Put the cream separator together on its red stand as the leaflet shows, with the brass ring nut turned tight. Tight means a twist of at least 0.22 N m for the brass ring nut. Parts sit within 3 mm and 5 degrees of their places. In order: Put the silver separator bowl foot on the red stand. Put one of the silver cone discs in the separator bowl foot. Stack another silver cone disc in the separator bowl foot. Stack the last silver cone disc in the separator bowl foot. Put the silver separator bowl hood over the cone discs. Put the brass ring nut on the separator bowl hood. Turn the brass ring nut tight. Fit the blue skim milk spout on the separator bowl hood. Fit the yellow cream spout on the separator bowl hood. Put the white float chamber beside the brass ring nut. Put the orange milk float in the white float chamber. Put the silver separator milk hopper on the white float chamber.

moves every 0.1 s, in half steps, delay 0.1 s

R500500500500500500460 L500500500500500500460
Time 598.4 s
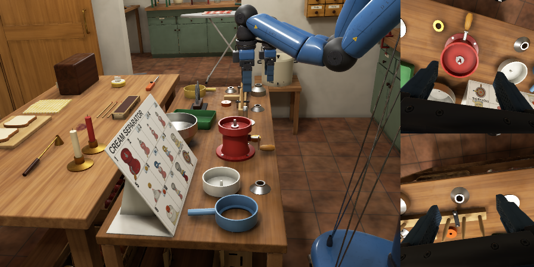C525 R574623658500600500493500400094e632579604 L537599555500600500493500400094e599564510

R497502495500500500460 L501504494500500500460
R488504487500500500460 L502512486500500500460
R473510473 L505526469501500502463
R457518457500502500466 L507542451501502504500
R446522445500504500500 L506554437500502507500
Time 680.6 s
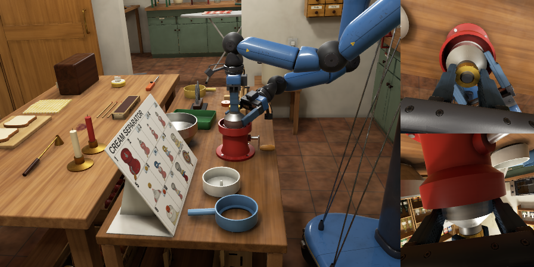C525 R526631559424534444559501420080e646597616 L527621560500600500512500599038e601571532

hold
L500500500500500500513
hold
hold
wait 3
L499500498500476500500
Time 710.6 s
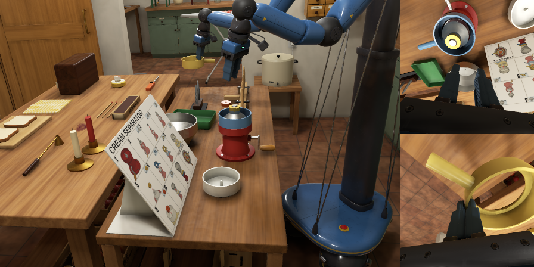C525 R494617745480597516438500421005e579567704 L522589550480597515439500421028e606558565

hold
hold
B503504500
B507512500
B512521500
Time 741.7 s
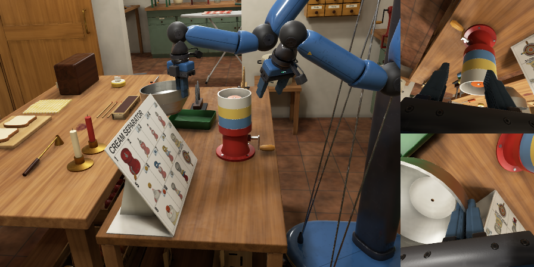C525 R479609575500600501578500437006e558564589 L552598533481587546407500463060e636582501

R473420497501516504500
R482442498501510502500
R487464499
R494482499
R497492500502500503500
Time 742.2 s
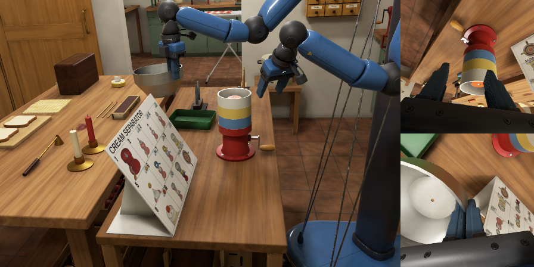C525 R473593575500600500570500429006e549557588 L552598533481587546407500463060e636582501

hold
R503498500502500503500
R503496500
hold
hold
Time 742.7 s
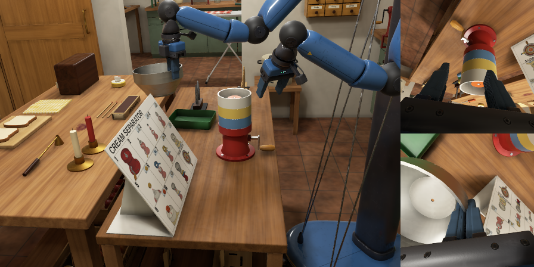C525 R473593575499600501570501429006e549557588 L552598533481587546407500463060e636582501

B493501500
B481502500
R506494501502500503500 B468504500
B457506500
B448507501
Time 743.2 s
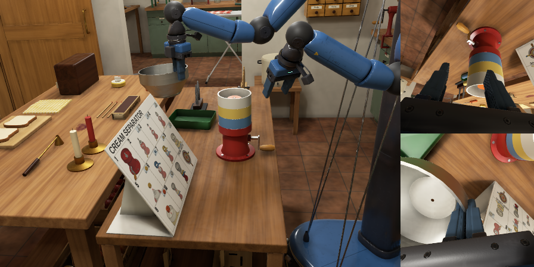C525 R481595577500600501570501429006e557557590 L560599535482587546407500463060e643582503

B442508501
B439508501
B441508500
R496498501 B445507500
B452506500
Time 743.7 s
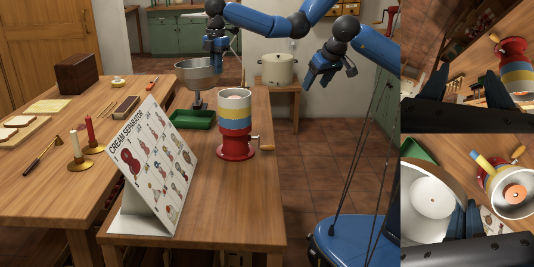C525 R515593585498600501570502429006e588557598 L595598544481587546407499463060e674582511

B460505501
B471504501
B484502500
hold
hold
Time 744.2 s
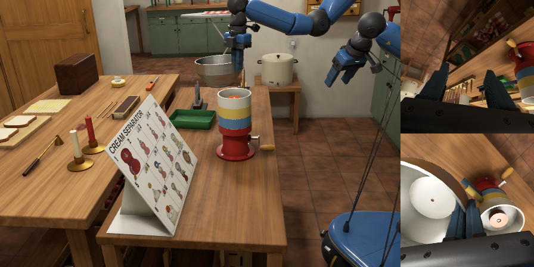C525 R532592590498600501570502429006e607557603 L612598549480587546407499463060e694582516

R484498487 B500500500
R481486477501502502500
R477466460502510503500
R471452442503520505500
R465444427503524505500
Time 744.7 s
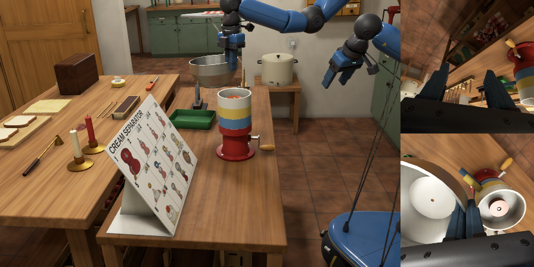C525 R525589582499600501566502425006e603552600 L610598548481587546407500463060e694582516

R465446420502526503500
R478448425502524503500
R499452437502522503500
R522460452501518502500
R539472462501516502500
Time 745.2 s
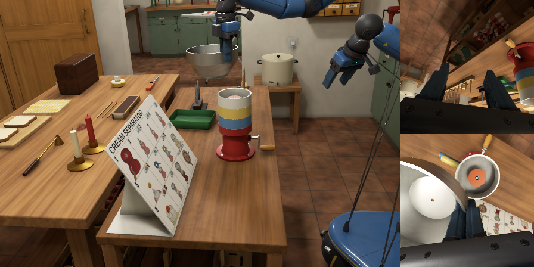C525 R521576563498600503546503411006e595537588 L610599548481587546407500463060e694582516

R537500473502514503500
R526526481502510503500
R512536489501506502500
R502530496502504499500
R498516501
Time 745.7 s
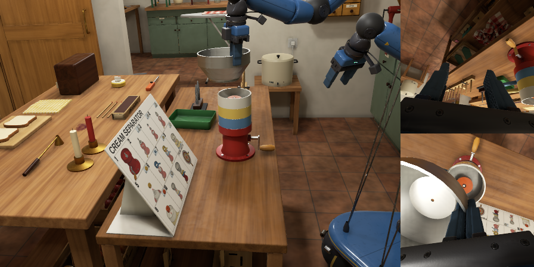C525 R528580557498600503537503407006e600542585 L611598548481587546407500463060e694582516

hold
hold
hold
hold
hold
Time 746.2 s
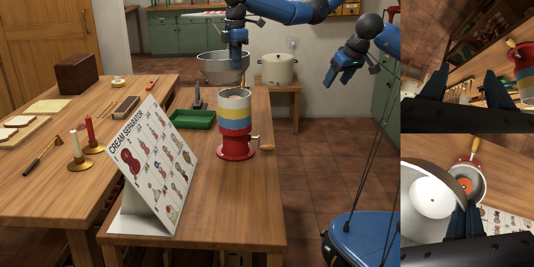C525 R528582557499600503536503407006e600542585 L610598548481587546407500463060e694582516

R500496500
hold
hold
hold
hold
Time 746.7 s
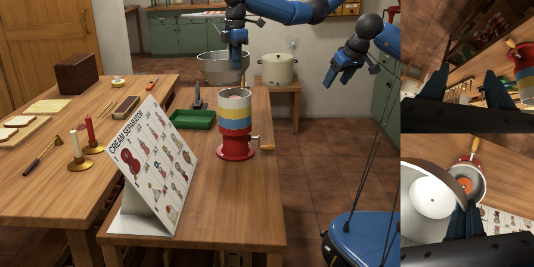C525 R528582557499600503536503407006e600542585 L610598548481587546407500463060e694582516

R507494490504500502500
R514494478
R523494459506500501500
R528496443507498503500
R529502440508498504500
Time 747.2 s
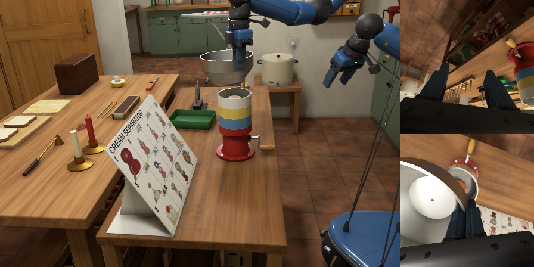C525 R531581550498600505536505407006e602542582 L610598548481587546407500463060e694582516

R527510449
R519520464504500502500
R512528482
R505526497
R501522502
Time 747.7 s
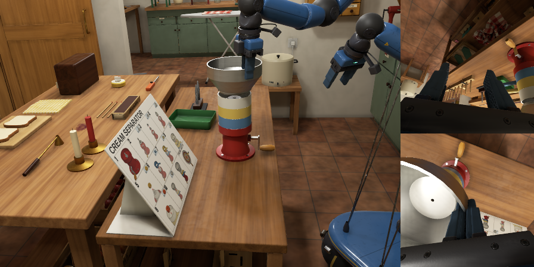C525 R536587539497600508537508407006e605543576 L610598548481587546407500463060e694582516

R501514502
R502508499501500502512
hold
hold
hold
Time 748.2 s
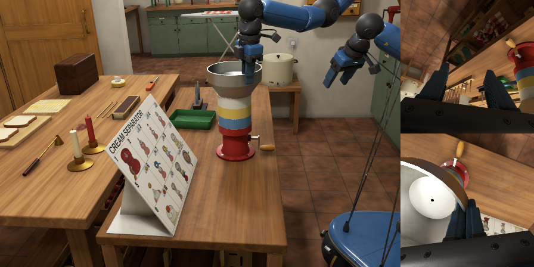C525 R536591540497600507537508407007e606544576 L611598548481587546407500463060e694582516

hold
hold
hold
hold
R500488500
R502476499
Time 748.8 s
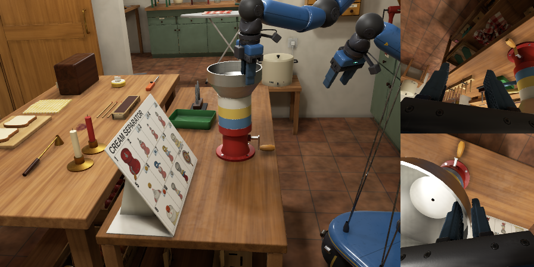C525 R536590540496600508537509408018e606544576 L611598548481587546407500463060e694582516

R502458496
R502444496
R497436492497500502500
R489434491493500507540
R475430486489500515540
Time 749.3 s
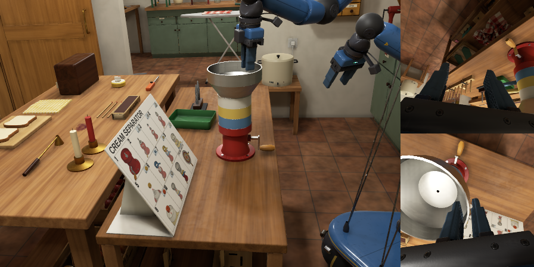C525 R536576538495600506537508407018e605541575 L611598548481587546407500463060e694582516

R462426481483498522540
R454430481482498523536
R457442484484498519500
R469460488491498511500
R480474492496500505500
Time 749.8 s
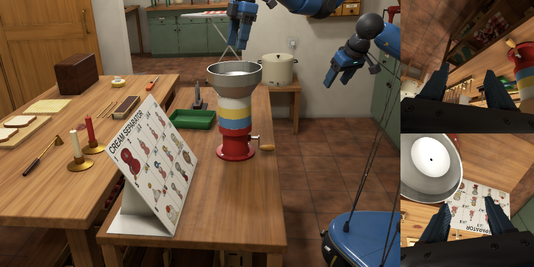C525 R525558533477597492538501407059e602536575 L611598548481587546407500463060e694582516

hold
R499496498
hold
hold
hold
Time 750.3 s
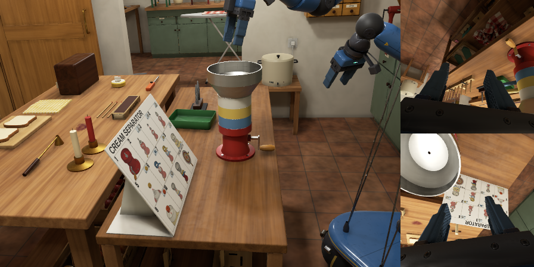C525 R523556532476597491537501407059e600534574 L611598548481587546407500463060e694582516

hold
hold
hold
R500500500
hold
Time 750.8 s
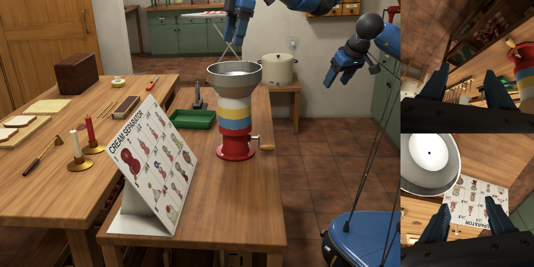C525 R523556533476597491537501407059e600534574 L611598548481587546407500463060e694582516

hold
hold
hold
R500500500
done
